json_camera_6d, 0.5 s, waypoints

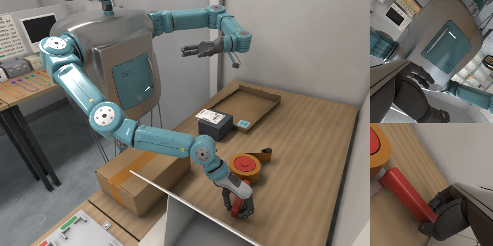R 152 259 687, 0 89 46, 90 19 -38, 20, tips 17 30 124, 23 65 125, 5 64 126. L 28 -260 868, -64 41 -64, 76 26 -59, 62, tips 16 -9 125, 21 -85 125, 4 -85 125. Base. Camera 645, -6 -82 -57
{"right": {"position": [0.152, 0.259, 0.687], "rotation": [0.428, -0.414, 0.803, 0.904, 0.195, -0.381], "gripper": 0.020, "thumb": [0.017, 0.030, 0.124], "index": [0.023, 0.065, 0.125], "middle": [0.005, 0.064, 0.126]}, "left": {"position": [0.028, -0.260, 0.868], "rotation": [0.077, 0.872, 0.483, 0.762, 0.260, -0.592], "gripper": 0.062, "thumb": [0.016, -0.009, 0.125], "index": [0.021, -0.085, 0.125], "middle": [0.004, -0.085, 0.125]}, "base": [0.000, 0.000, 0.000]}

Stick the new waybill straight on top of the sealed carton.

{"right": {"position": [0.152, 0.259, 0.687], "rotation": [0.426, -0.414, 0.804, 0.905, 0.194, -0.379], "gripper": 0.033, "thumb": [0.016, 0.023, 0.124], "index": [0.022, 0.071, 0.125], "middle": [0.004, 0.070, 0.126]}, "left": {"position": [0.028, -0.261, 0.868], "rotation": [0.076, 0.865, 0.496, 0.766, 0.268, -0.584], "gripper": 0.062, "thumb": [0.016, -0.009, 0.125], "index": [0.021, -0.086, 0.125], "middle": [0.004, -0.085, 0.125]}, "base": [0.000, 0.000, 0.000]}
